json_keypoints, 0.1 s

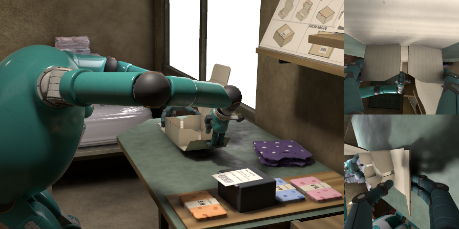R 545 -236 83, 4 66 -75, -5 -75 -66, 32, tips 0 -26 145, 12 23 146, -12 23 146. L 558 67 50, -6 -89 -45, 100 -7 0, 126, tips 0 88 137, 12 -81 142, -12 -84 139. Base. Camera -38 -1553 571, 31 91 -27, 95 -32 0
{"right": {"points": [540.8, -315.0, 172.7, 546.7, -216.3, 99.9, 544.0, -255.2, 65.5], "thumb": [0.0, -26.3, 145.3], "index": [11.5, 22.8, 146.1], "middle": [-11.5, 22.8, 146.3]}, "left": {"points": [565.0, 173.9, 103.7, 630.6, 61.8, 50.1, 484.9, 71.9, 49.7], "thumb": [0.0, 88.3, 136.6], "index": [11.5, -81.1, 141.6], "middle": [-11.5, -84.4, 139.3]}, "base": [0.0, 0.0, 0.000]}

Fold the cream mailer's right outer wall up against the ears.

{"right": {"points": [540.9, -307.5, 178.1, 546.5, -210.1, 103.5, 543.9, -250.0, 69.6], "index": [11.5, 23.8, 146.1], "middle": [-11.5, 23.3, 146.4]}, "left": {"points": [564.6, 171.9, 102.9, 630.2, 59.7, 49.4, 484.5, 70.0, 48.7], "thumb": [0.0, 79.5, 141.3], "index": [11.5, -68.0, 146.8], "middle": [-11.5, -81.4, 141.5]}, "base": [0.0, -0.2, 0.000]}
